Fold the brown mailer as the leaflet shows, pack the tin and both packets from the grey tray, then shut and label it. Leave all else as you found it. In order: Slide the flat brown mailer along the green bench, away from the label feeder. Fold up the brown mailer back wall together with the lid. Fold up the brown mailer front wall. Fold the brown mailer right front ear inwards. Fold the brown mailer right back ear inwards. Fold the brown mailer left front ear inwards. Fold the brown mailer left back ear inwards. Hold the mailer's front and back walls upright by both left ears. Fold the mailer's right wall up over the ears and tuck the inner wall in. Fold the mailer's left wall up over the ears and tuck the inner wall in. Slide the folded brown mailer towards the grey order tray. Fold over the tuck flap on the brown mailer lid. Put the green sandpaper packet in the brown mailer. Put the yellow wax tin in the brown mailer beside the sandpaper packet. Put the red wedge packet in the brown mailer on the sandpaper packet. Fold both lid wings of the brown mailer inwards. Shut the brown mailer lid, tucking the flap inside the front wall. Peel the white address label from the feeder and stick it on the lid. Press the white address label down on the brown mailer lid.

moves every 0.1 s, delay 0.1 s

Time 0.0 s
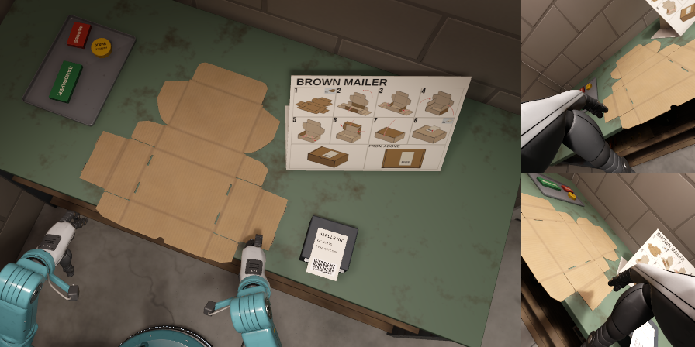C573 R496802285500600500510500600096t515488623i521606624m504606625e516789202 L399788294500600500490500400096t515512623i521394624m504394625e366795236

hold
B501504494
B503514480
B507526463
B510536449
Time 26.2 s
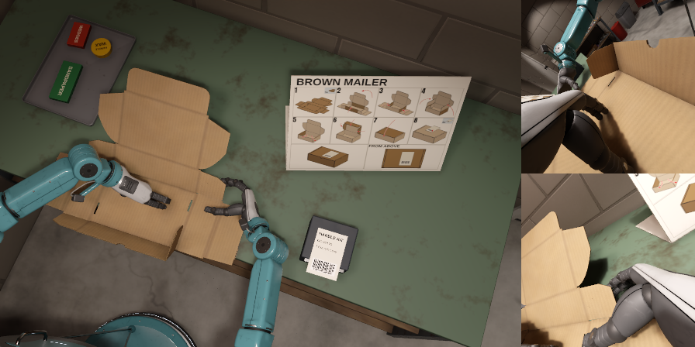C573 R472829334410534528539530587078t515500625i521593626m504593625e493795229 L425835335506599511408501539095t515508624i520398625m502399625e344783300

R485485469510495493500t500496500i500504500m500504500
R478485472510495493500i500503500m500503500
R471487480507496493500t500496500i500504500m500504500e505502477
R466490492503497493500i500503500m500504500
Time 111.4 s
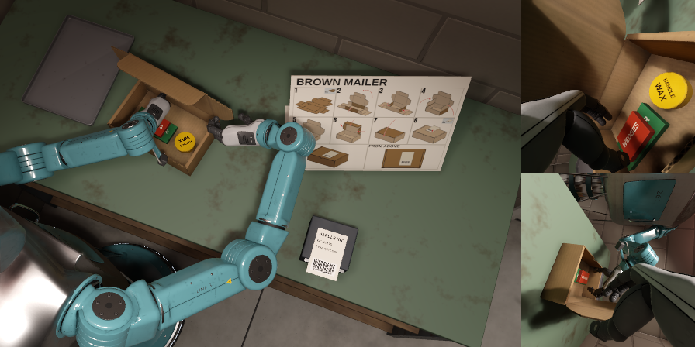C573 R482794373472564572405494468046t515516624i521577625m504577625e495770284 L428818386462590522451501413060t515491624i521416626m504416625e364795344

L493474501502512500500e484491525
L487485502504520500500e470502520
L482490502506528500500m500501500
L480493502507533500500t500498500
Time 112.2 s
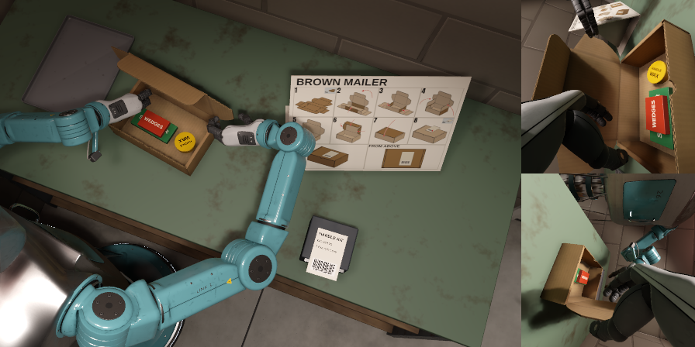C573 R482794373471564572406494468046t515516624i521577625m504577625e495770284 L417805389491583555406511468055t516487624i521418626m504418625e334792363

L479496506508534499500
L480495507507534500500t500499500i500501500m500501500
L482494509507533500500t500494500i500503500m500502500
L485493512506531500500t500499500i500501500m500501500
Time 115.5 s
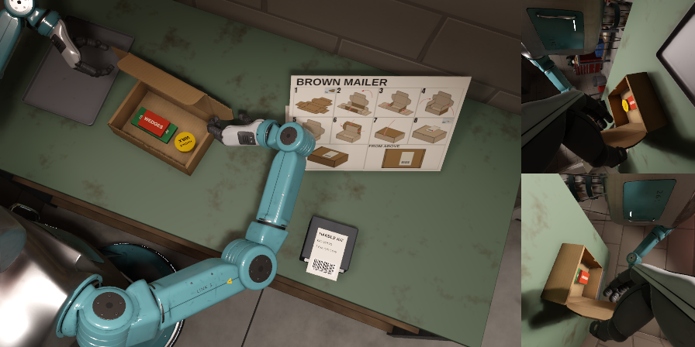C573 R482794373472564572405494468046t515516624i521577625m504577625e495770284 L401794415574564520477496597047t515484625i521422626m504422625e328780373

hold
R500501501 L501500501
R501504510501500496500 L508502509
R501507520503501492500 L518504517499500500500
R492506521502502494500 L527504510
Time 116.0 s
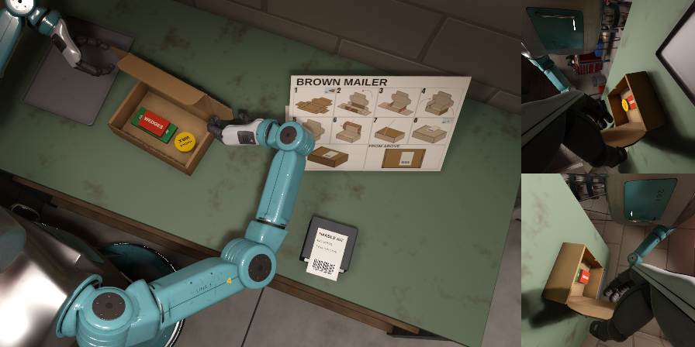C573 R482794374473564572405496468046t515516624i521577625m504577625e495770285 L402795416575564520477496597047t515484625i521422626m504422625e330779374

R483502515500503498500 L529501497499499500500
R483498507498510506500 L519499490496494499500
R490496501497518513500t500502500i500498500m500498500 L507497492492488497500t500498500i500502500m500503500
R495497497496524517500t500505500e505517470 L501497494487481496500t500495499i500503499m500502499
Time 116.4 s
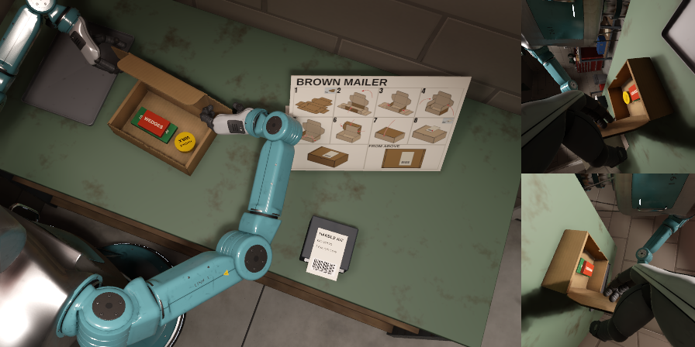C573 R477796381479564574403498475046t515516624i521577625m504577625e493771287 L413795417574564520474500597047t515484625i521422626m504422625e338777374

R496496496496526518500t500502500i500499500e505516466 L500496495483475495500t500498500i500502500m500502500
R494496494497527518500t500504500i500497500m500498500e503515464 L499497494482472494500t500495499i500504499m500502499
R493497494498527517500t501510499i500494499m500496499 L499497492483473493500t500501500i500500501m500500501
R491498493498527516500t502514498i500491499m500495499 L499497490485473493500m500501500e490531467
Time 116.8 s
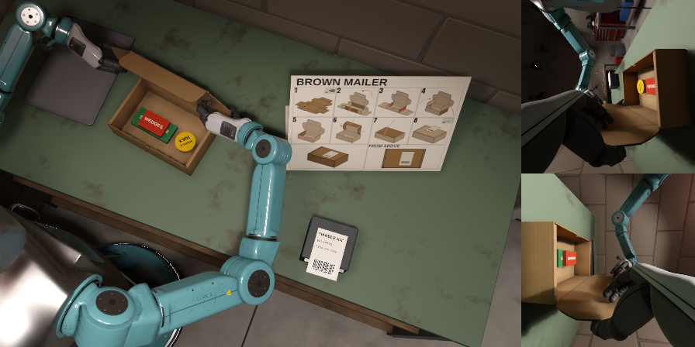C573 R475794380491565576404474512042t514519624i521575625m504576625e494778274 L413794415570565530445522581041t515481624i521425625m504424625e332788367

R491499494500526515500 L499498488486473493500i500501500m500499500
R490500495504524514500t502512497i500494499m500493498 L500499488488476492500t502493500i500505499m500501500
R489500496507522513500t501503499i500499500m499496499 L501500489491479491500t503484498i500510498m500504499
R486500497509521513500t501502500i500499500m499494499e473533482 L502502489493479489500t503478495i500512497m500507498
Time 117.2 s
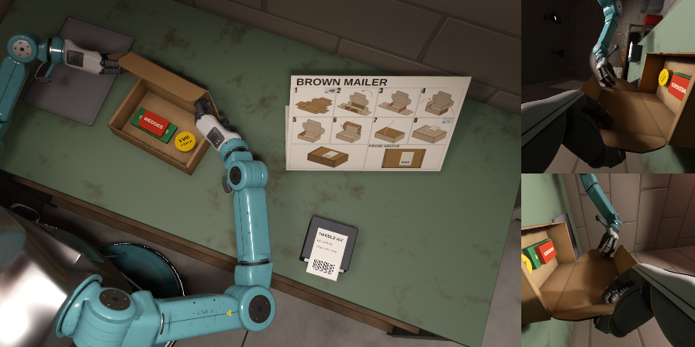C573 R472794377506564576422455544027t515529623i521566624m505574625e495782261 L412793411563565542424542549041t514482624i521427625m505424625e328800353

R484501497513522512500t501499501i500501501e441559486 L503503487495476485500t502483496i500508498e494522454
R486503497514523509500t501505500i500499500m500497500 L505503486497475482500i500504499e490519452
R491504498512520503500t502512497i500495498m500496499 L505502487501479484500t502495499m500504499e494515457
R493504500509514497500t503516496i500492498m500495499 L506502489506484489500t502491498i500505499m500509498e499510466
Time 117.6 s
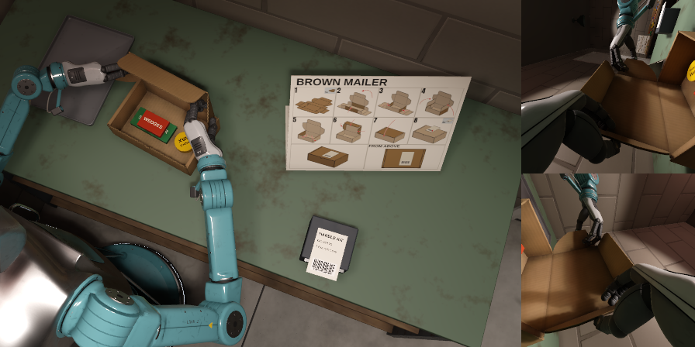C573 R467793376521553582447436555026t513527624i521566625m504569624e475801255 L413794407559557558423561518020t514468622i521438623m505428624e326809335

R494503501506509491500m500494498 L506502491510489495500t503490498e496505479
R494502501505506487500t503513497i499494499m500491498 L505501493513493500500i499505499m499509498e492501490
R494501501504504485500i499495499m500490497 L504501495515495503500t503490498i499504500e489499499
R495501502502502484500t502510497m500490497 L504501496515497505500t503490498i500504500m500508499e489498503
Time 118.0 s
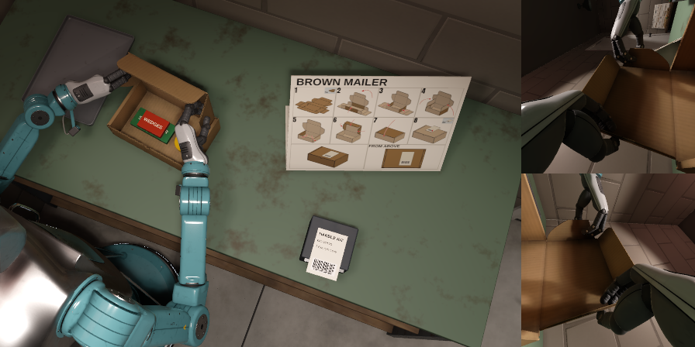C573 R465794376538540583448435556012t514536622i521558622m504568624e458809254 L414794404552543574426566513012t514465622i521443622m505433624e324811325

R497501502500501483500t502510497i500497499m500491497 L504501497515499507500e491498506
R498500501497498482500t502510497i500497500m500492498 L504500498515501510500t502490497i500504499m500508498e493498509
R499497502492494480500 L503499499514503514500t501490497i500504499m500508498e492496516
R500495503488491479500t501510497i500497500m501493498 L503496500513506518500t501490497m500508498
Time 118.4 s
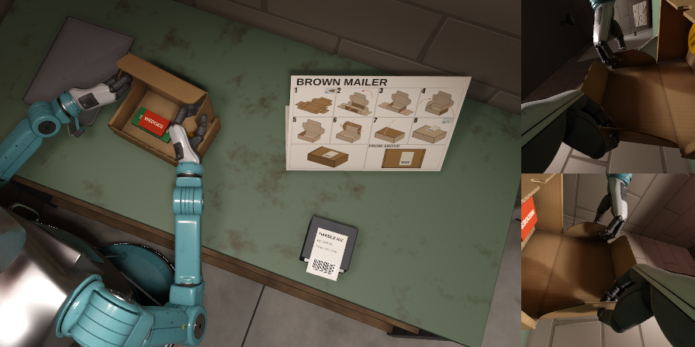C573 R464794376548529583434450556004t515539622i520554622m504562624e459809254 L416794403546531583419554525005t515461622i521447622m505437624e320811327

R501495503487491480500t501510497i500496499 L503495502512510524500t501490497i500505499
R500497502489492484500t500511497i500495498m500495499 L502495502510511524500t501489496i499506498e491483540
R500498501493495492500t500511496i500493497 L501497502506507515500t501489496i499507497
R499501498497498498500m500497500 L500501498t501488496i499508497m500503500
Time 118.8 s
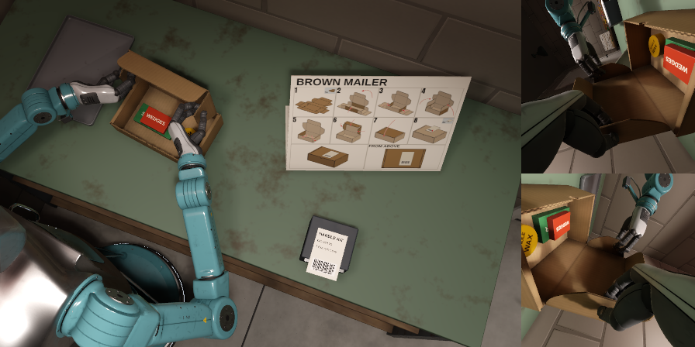C573 R464792377546530584416482552000t516541622i520554623m504557623e478799258 L417792404547531583412518543000t516460622i520447623m504443623e316805342

R496508493500499498500t500512496i500492497m500497500 L497507493502501501500i500508497m500502500
R493514489502499497500 L494513489503501500500t500487496
R492517489501499495500t499512496i500491497m500497499 L493517488505501501500t500487495i500510496m500502500
R493518490500499493500t499513495i499490496m500496498 L494518489506501503500
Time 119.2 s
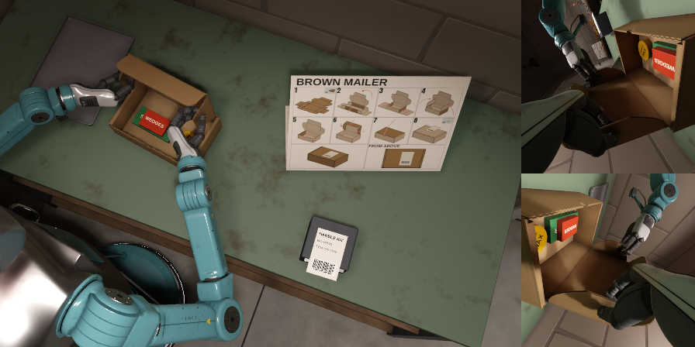C573 R463795375545529584415485551000t516541622i521553623m504556624e477799255 L415795401548529583412515545000t516460622i520447623m504444623e313805341

R495522492498498491500 L496521491507502507500t501487495
R497525494497497489500i499490496m500497499 L497524495508503509500i499511495
R499527497496497488500t503513495 L499527498508503510500t503487495
R500525500496498488500i500488495m501499500 L500526499508503509500t503486495i500512495
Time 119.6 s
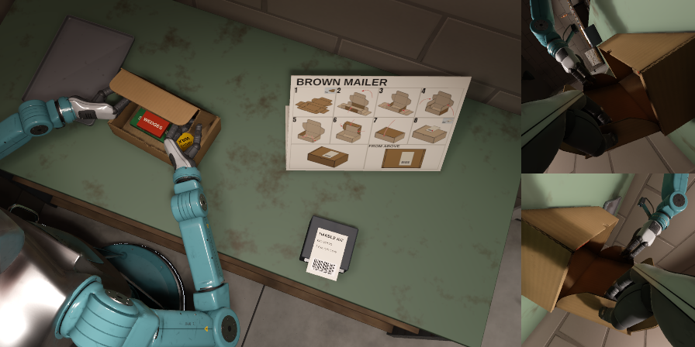C573 R460802371546524585413497548000t513541622i520554623m504554623e477800250 L413801397548523584413503549000t514459622i520447623m504445624e307804338

R500525500496498488500 L500525499508503509500t503487496m500503499
R500522501497498489500 L500522500507502509500
R500513501m500498499 L501514500
R499505501499499498500 L501507500501500502500
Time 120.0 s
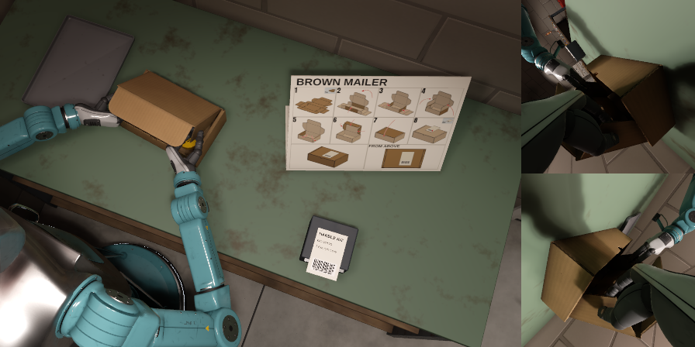C573 R460811370547519586412513546000t514540623i520555624m505553623e477799250 L413810397549519585415486551000t515461623i522447624m504447623e305803339

L501503500
R500501501499500500500
hold
Rt500513495m500499500
Lt501486495i498510495
